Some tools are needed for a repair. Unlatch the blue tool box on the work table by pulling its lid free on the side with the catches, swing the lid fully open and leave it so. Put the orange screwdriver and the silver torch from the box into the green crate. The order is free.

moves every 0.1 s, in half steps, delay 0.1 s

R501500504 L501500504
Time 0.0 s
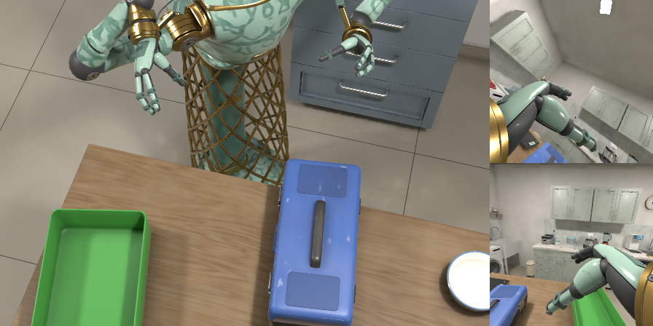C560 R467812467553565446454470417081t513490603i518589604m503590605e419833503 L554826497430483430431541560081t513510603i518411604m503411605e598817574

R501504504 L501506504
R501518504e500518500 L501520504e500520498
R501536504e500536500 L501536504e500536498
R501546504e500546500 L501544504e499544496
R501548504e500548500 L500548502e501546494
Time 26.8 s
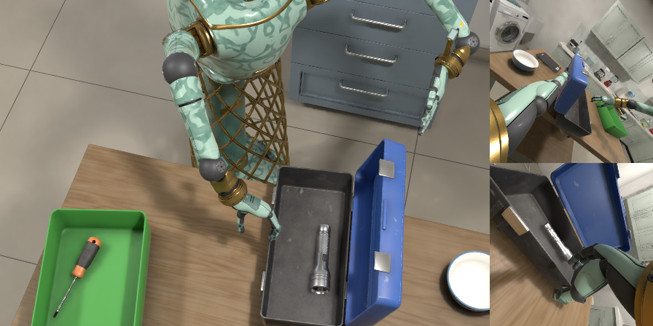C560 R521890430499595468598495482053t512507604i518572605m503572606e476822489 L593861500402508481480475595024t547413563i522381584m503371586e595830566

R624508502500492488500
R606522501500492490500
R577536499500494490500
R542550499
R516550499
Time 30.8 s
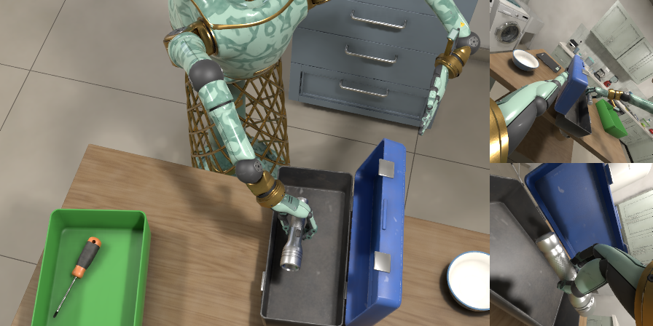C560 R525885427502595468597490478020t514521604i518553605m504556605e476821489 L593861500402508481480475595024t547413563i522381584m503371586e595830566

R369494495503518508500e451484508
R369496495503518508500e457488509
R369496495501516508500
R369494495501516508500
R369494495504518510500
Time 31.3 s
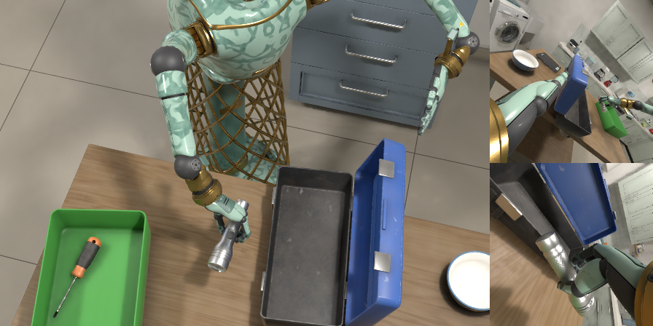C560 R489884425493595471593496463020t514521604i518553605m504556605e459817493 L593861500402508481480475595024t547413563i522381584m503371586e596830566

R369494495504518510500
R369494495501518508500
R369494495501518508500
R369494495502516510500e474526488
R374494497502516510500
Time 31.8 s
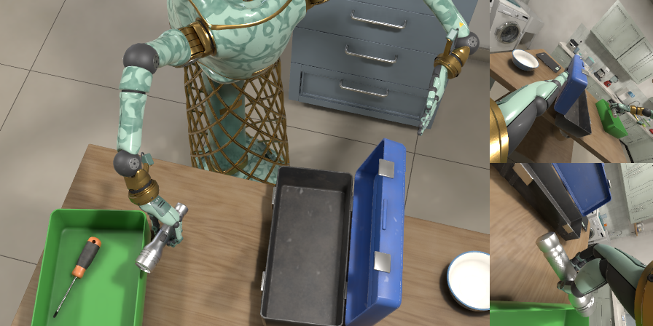C560 R453882423483595475585502448020t514521604i518553605m504556605e447820494 L593861500402508481480475595024t547413563i522381584m503371586e596830566

R390500498501516508500
R411506499501512508500
R439508500501508506500
R468508501501506504500
R488504502
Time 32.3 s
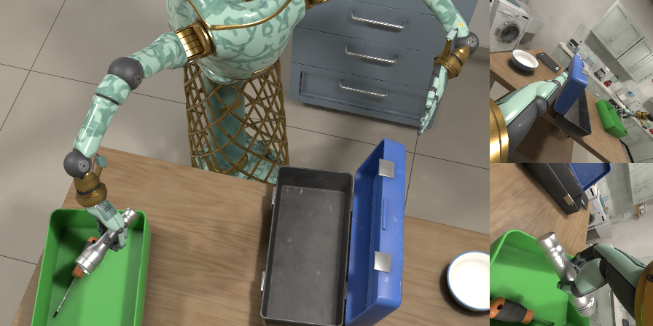C560 R428884422476595480579507439020t514521604i518553605m504556605e441828491 L592861500402508481480475595024t547413563i522381584m503371586e596830566

hold
hold
hold
hold
Rt502531487m500487495
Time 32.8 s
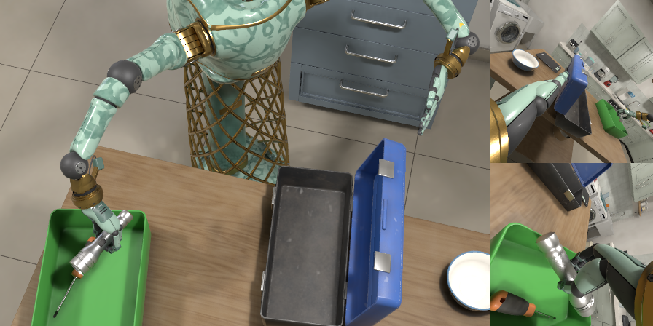C560 R428884422475595480579508439020t514521604i518553605m504556605e441828491 L593861500402508481480475595024t547413563i522381584m503371586e596830566

R503498508
R505496507
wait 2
R503498506
hold
R501502506
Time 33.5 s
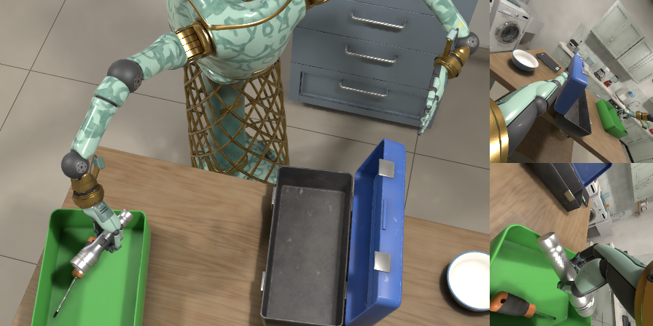C560 R428884422475595480578508439020t513521604i518553605m504555605e441828492 L593861500402508481480475595024t547413563i522381584m503371586e596830566

R501514504
R499530504
R498556502
R498574500
R496582501
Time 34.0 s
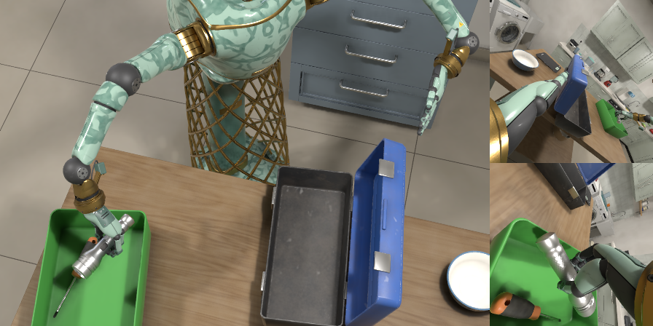C560 R428897422475595480578508439020t513521604i518553605m504555605e438834489 L593861500402508481480475595024t547413563i522381584m503371586e596830566

R496578503
R498566502
R499550504
R499534506
R501520506
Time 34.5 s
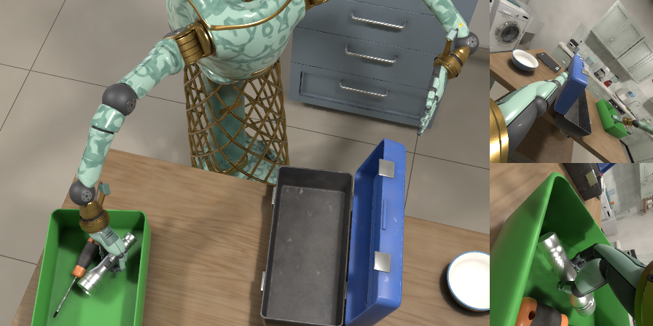C560 R426914421475595480578508438020t513521604i518553605m504555605e436845487 L593861500402508481479475595024t547413563i522381584m503371586e596830566

R501512504
R501506506
hold
hold
R501500504
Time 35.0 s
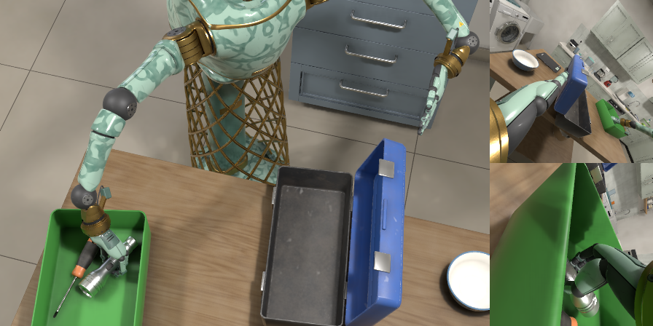C560 R426916421475595480578507438020t513521604i518553605m504555605e436847486 L593861500402508481480475595024t547413563i522381584m503371586e596830565

hold
hold
R501498504t501521493i499487495m500491497
R501494504t500505499i500497499m500498499
Rt500499500i500501500m500501500
Rt500498500i500502500m500502500
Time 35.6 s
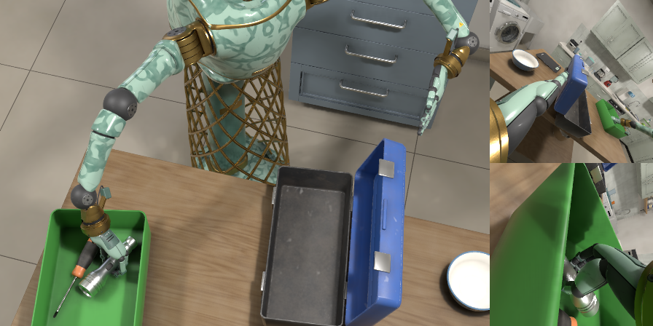C560 R426916421475595480578508438023t513519605i518554605m504556605e436847486 L593861499402508481480475595024t547413563i522381584m503371586e595830565

Rt500498500i500503500m500503500
R503492506t500496500i500506500m500505500
R503482508t500488499i500514500m500513500
R503466508t500491500m500510500
R505440507t500495500m500507500e515460504
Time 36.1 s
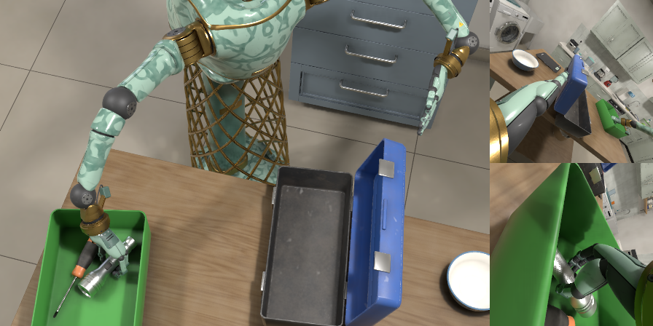C560 R426912421475595480579507439045t513510604i518567605m504567605e436843487 L593861500402508481480475595024t547413563i522381584m503371586e596830566

R506418509
R508402509
R508396513
R510398525
R514406536
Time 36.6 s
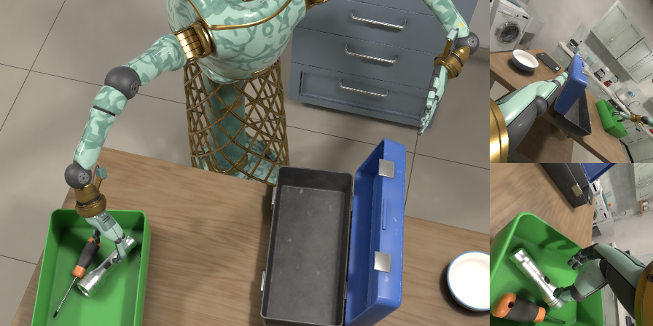C560 R428889423475595480579507439048t513509604i518569605m504569605e440827493 L593861500402508481480475595024t547413563i522381584m503371586e596830566

R518420550
R519436556e531440541
R516456548e535458527
R513474532e529476513
R507490515e517490503
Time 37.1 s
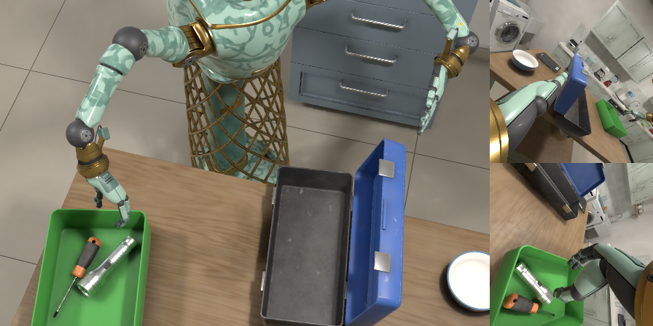C560 R432871435475595479578507438048t513509604i518569605m504569605e447813503 L593861500402508481480476595024t547413563i522381584m503371586e596830565

R501498504
hold
hold
hold
hold
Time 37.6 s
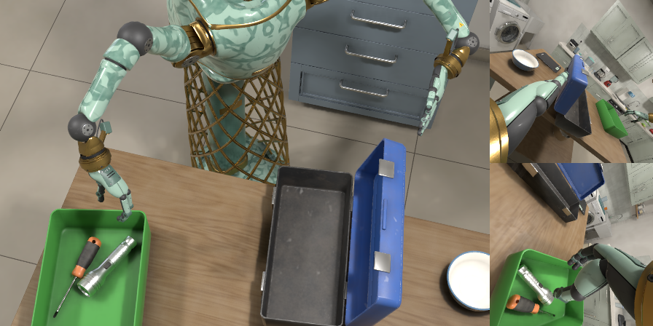C560 R433870435475595480578508438048t513509604i518569605m504569605e447812503 L593861500402508481480475595024t547413563i522381584m503371586e596830565

hold
hold
hold
hold
hold
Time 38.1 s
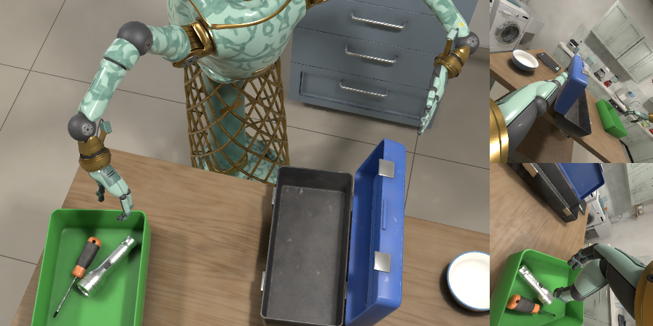C560 R433870435475595480578508438048t513509604i518569605m504569605e447812503 L593861500402508481480475595024t547413563i522381584m503371586e596830565

hold
hold
hold
hold
hold
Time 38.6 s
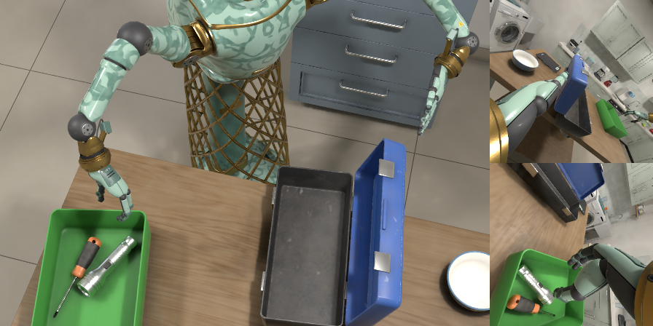C560 R433870435475595480578508439048t513509604i518569605m504569605e447812503 L593861500402508481480475595024t547413563i522381584m503371586e596830565

done
